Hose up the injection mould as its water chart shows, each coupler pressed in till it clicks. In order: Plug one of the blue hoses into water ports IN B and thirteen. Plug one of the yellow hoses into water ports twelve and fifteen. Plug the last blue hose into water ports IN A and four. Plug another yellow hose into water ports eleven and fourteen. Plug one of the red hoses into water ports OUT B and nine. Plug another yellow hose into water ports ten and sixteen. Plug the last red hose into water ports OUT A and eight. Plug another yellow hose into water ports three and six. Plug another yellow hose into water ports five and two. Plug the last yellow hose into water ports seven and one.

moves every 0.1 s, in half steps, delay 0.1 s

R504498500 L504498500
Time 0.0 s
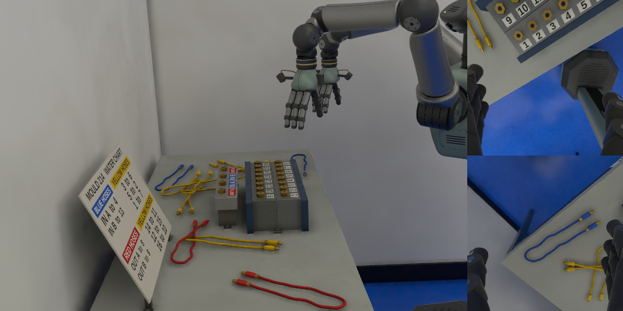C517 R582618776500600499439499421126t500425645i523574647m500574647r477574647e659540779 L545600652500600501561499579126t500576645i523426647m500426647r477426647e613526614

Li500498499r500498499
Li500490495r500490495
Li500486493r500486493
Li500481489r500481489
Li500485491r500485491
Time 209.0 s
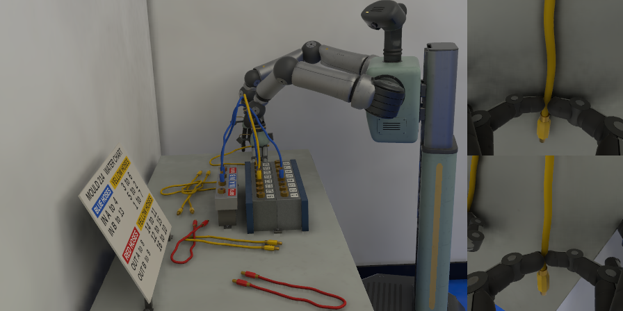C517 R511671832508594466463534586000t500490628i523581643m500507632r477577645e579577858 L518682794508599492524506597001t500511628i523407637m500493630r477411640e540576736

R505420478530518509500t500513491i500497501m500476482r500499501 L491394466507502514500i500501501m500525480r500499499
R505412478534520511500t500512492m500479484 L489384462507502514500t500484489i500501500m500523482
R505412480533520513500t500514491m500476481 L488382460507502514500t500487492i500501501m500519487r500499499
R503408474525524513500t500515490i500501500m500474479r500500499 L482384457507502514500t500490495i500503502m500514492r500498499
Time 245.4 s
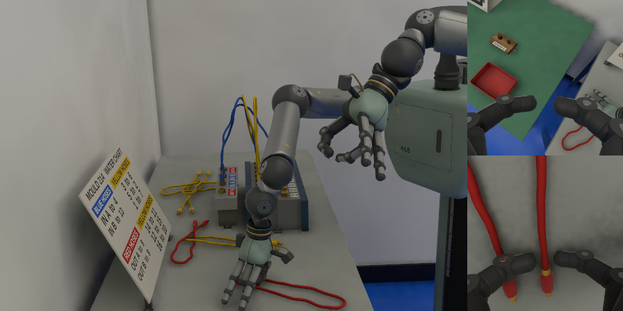C517 R498682555489599502449495414016t500482628i523602630m500516630r477603629e530581619 L536581496438571466452500588017t500518629i523398629m500484630r477397629e650542497

hold
Rt500500502
R500508502t500504501m500497500
Rt500505501m500495500
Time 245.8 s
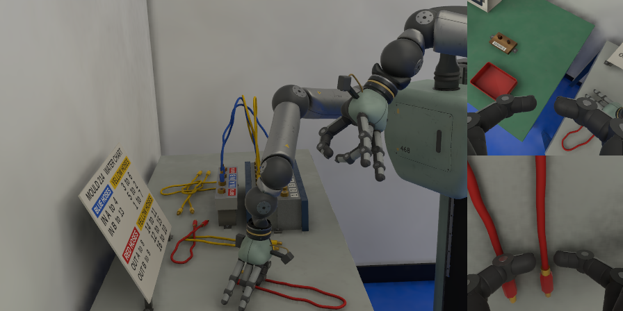C517 R498682555489599502449496414017t500482628i523602630m500516630r477603629e530581618 L536582495438571466452500588017t500518629i523398629m500484630r477397629e650542497

hold
R500508502t500500501m500495500
Rt500499500m500495500
Rm500495500
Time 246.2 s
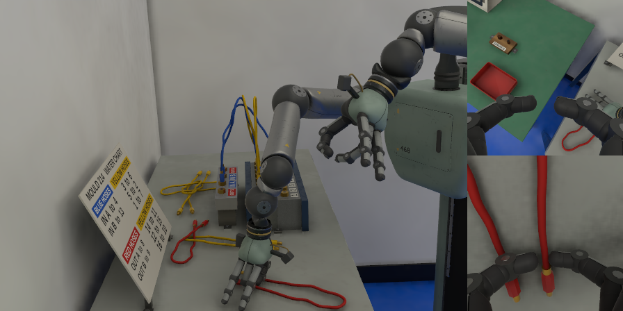C517 R498682555489599502449496414009t500484629i523602630m500510630r477603629e530581618 L536581496438571466452500588017t500518629i523398629m500484630r477397629e650542497

Rm500495500
Rm500495500
Rm500495500
Rm500495500
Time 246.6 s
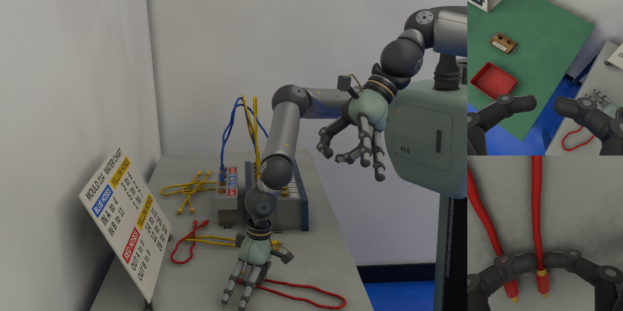C517 R498682555489599502449496414005t500483628i523602630m500505630r477603629e530581619 L536582495438571466452500588017t500518629i523398629m500484630r477397629e650542497

Rt500502500m500498499
Rt500505499i500498502m500496497r500498502
Rt500507498i500494505m500493495r500495505
Rm500492495r500492506
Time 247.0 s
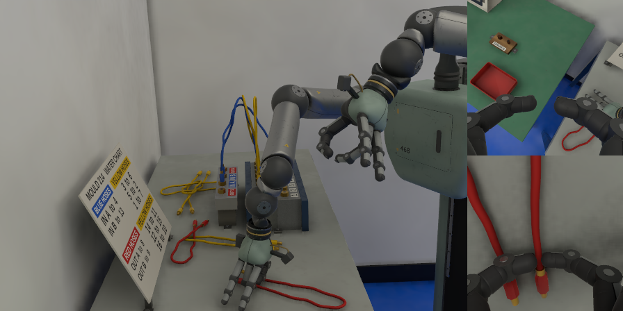C517 R498682555489599501449495414003t500483628i523601630m500504630r477602630e530581619 L536581495438571466452500588017t500518629i523398629m500484630r477397629e650542497

Ri500494505r500493506
Ri500494505r500494505
Rr500493505
Ri500492506
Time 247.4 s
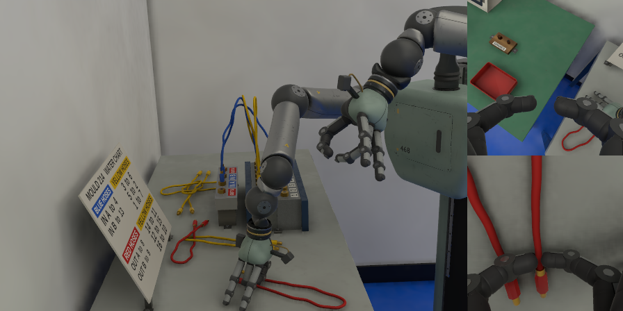C517 R498682555489599501449495414002t500483628i523597634m500503630r477593637e530581619 L536581496438571466452500588017t500518629i523398629m500484630r477397629e650542497

hold
Ri500493505r500496503
Rt500507498r500495503
Rr500496502
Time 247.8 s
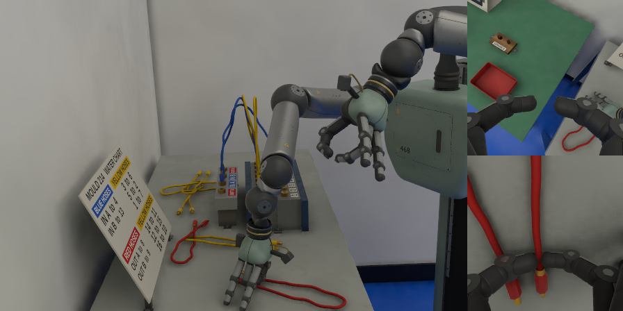C517 R498682555488599500449494414002t500483628i523595635m500503630r477590639e530580619 L536581495438571466452500588017t500518629i523398629m500484630r477397629e650542497

Rr500498501
R502498504t500511495i500496503m500485489r500498501
R502482504t500517490m500477481r500497502
R502466504t500519488i500496503m500474477r500496502
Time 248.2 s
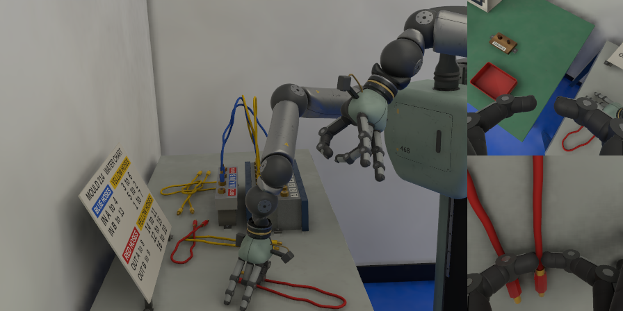C517 R498681555488599500449494414001t500485628i523594637m500503630r477588640e530580620 L536582495438571466452500588017t500518629i523398629m500484630r477397629e650542497

R502456504i500497502m500474478r500496502
R502456504
R500462502t500515491i500498501m500478483r500495502
R500474502t500512493i500496502m500482488r500494503
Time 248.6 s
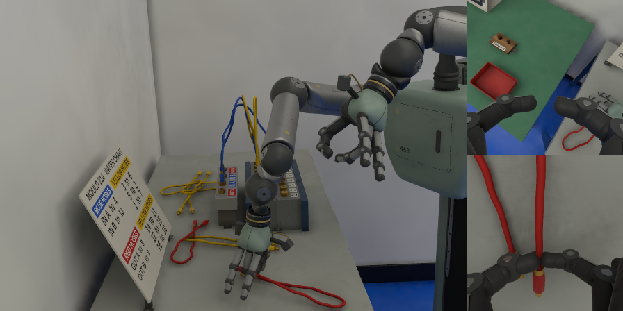C517 R498673555488599501449494414000t500486629i523589640m500503630r477583643e530576621 L536581495438571466452500588017t500518629i523398629m500484630r477397629e650542497

Rt500509495i500495503m500486491r500494503
Rt500510495i500495503r500495502
Ri500496502r500498501
Ri500498501
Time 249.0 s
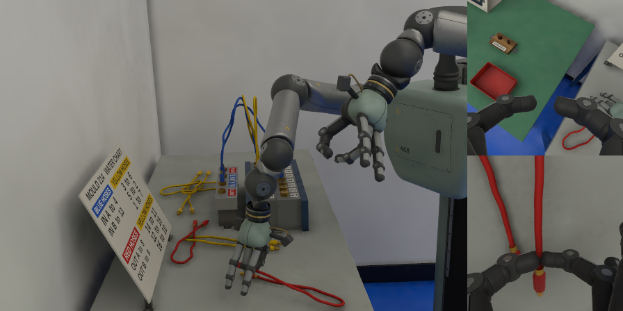C517 R498671555488599501449495414000t500486629i523584643m500503631r477576646e530574621 L536582495438571466452500588017t500518629i523398629m500484630r477397629e650542497

Ri500499500m500485490r500501499
Ri500499500
R500498504i500498501
Ri500497501
Ri500497501
hold
Ri500499501
R500492504 L504498498
R500470504 L517500473
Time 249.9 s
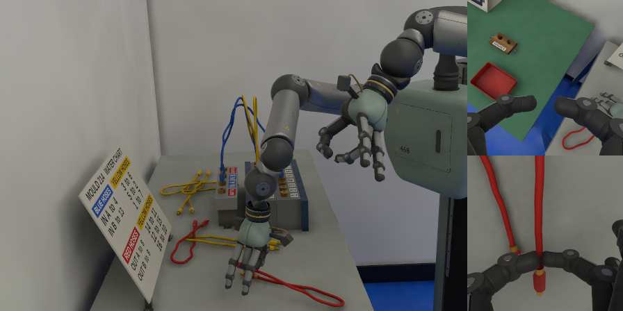C517 R498671555488599501449495414000t500486630i523579645m500503631r477577645e530574621 L536582495438571466452500588017t500518629i523398629m500484630r477397629e650542497

R502446502e514468497 L528500449
R502434502500496502500i500500499 L532500443
R502432502500488502500 L528498455
R500428506500476502500 L515498477
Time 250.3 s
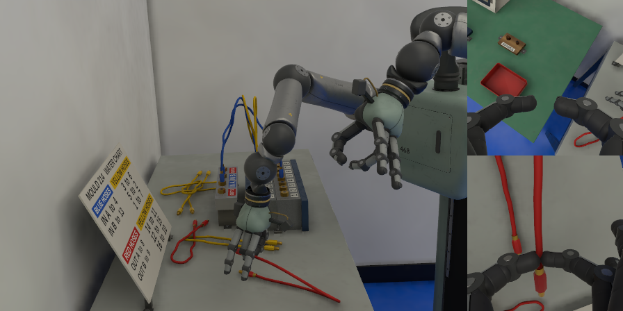C517 R498659555487599500451494413000t500486630i523578645m500503631r477577645e532568622 L541582485438571466452500588017t500518629i523398629m500484630r477397629e655546493

R496426510500466504500
R496422510498460506500t500511493m500484488
R498420510498458508500t500513492m500481486
R498420508500458508500t500515491i500500501m500479484e525448519
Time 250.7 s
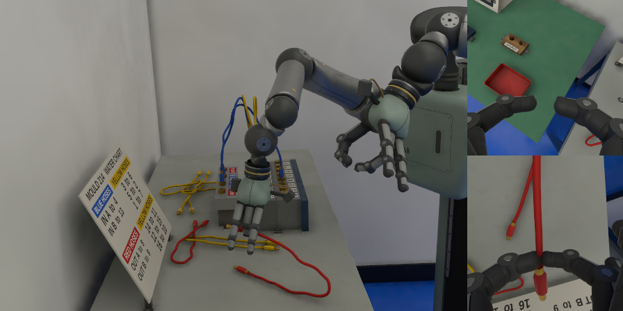C517 R497643556484599496476492403000t500486629i523578644m500503631r477577645e534557627 L542582483438571466452500588017t500518629i523398629m500484630r477397629e657548492

R498422506502458508500t500516489m500476481
R500422506502458510500t500518488m500474478
R500424508502458510500t500519486i500499500m500472475
R498424508504456510500
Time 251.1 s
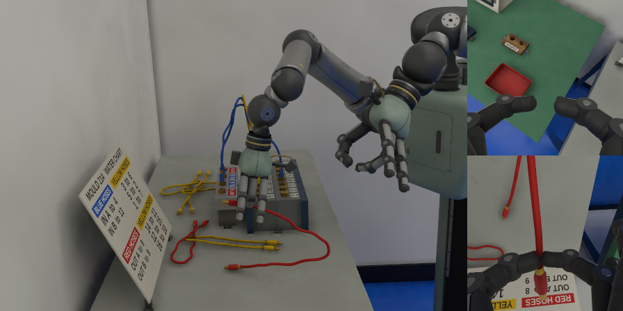C517 R497626557479597491508492401000t500486630i523578645m500503631r477577645e540546633 L542582483438571466452500588017t500518629i523398629m500484630r477397629e657548492

R498428506506456510500
R498428504506454512500
R500428504507454514500
R502432506509456514500
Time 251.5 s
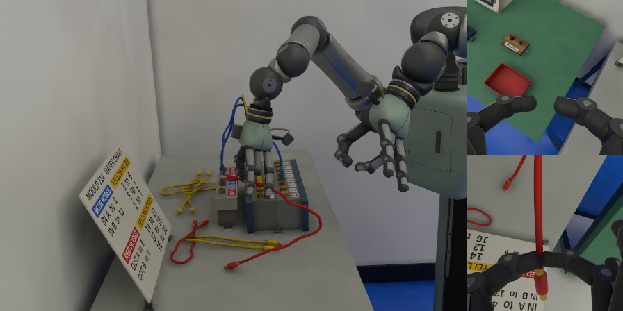C517 R496611558475596487542499409000t500486629i523578645m500503631r477577645e546538636 L542582483438571466452500588017t500518629i523398629m500484630r477397629e657548492

R500432504511454514500e524478499
R500434502510454512500e518486497
R502436502513454514500e522486497
R502436504513454514500e526486495
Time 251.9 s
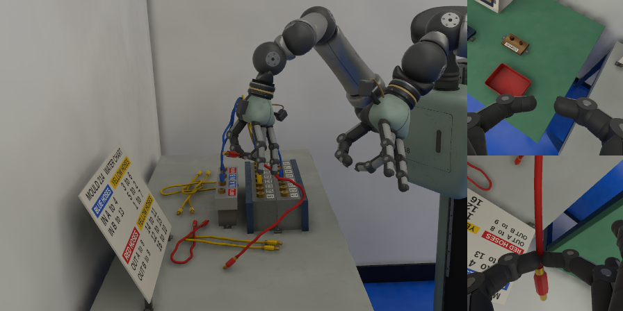C517 R496596558470594484570510429000t500486629i523578645m500503631r477577645e551532638 L542582483438571466452500588017t500518629i523398629m500484630r477397629e657548492

R502434504513454514500e524486493
R502436504515454515500e528486491
R502434504515454515500e528488489
R502436504515454515500e528490487
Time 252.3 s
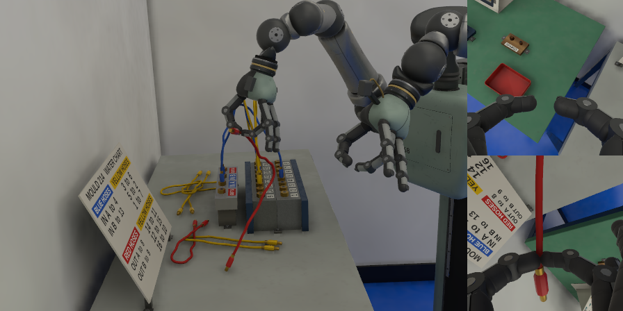C517 R496583558465592482588525459000t500486629i523578645m500503631r477577645e557528638 L542582483438571466452500588017t500518629i523398629m500484630r477397629e657548492

R502438504515456515500e529490485
R504440502517456515500e527492483
R506442502519452515500e527492483
R510450504521452515500e523494485
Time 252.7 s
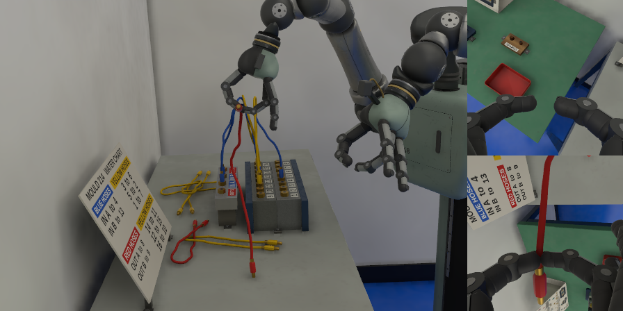C517 R497569558461590479592538494000t500486630i523578645m500503631r477577645e564525636 L542582483438571466452500588017t500518629i523398629m500484630r477397629e657548492

R514456503521450515500e524496487
R518462501521450513500e520498487
R520466501523448513500e522496489
R522474501523448513500e522494493
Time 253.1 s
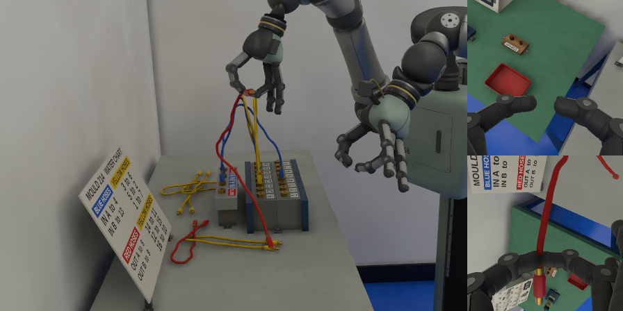C517 R500560557460589478582546534000t500486630i523578645m500503631r477577645e569524635 L542582483438571466452500588017t500518629i523398629m500484630r477397629e657548492

R526480501523448513500e518496495
R528484501525448513500e516496495
R528484499525448513500e516494495
R528486499525448513500e516496497
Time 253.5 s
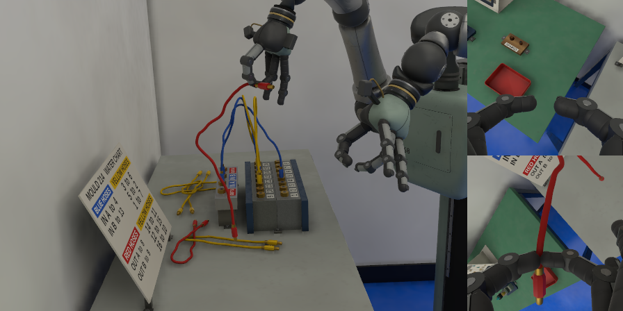C517 R505556557459588477556544570000t500486630i523578645m500503631r477577645e573522635 L542582483438571466452500588017t500518629i523398629m500484630r477397629e657548492

R528486501522448511500e514498495
R528484501522448511500e516498497
R528486501525448513500e516496495
R530486501525448513500e518496495
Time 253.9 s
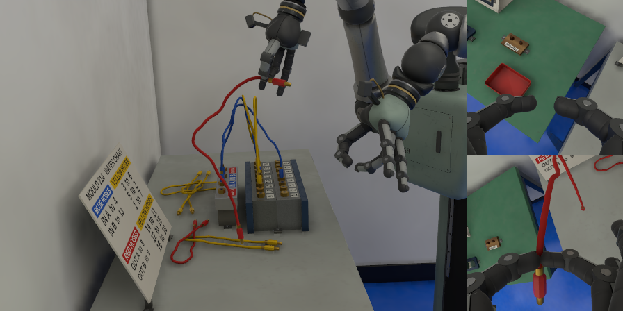C517 R511553556460588476520534592000t500486630i523578645m500503631r477577645e577520635 L542582483438571466452500588017t500518629i523398629m500484630r477397629e657548492

R530484499523448513500e518498495
R528486501523448513500e518498495
R528486501525448513500e516498493
R526484501522452511500
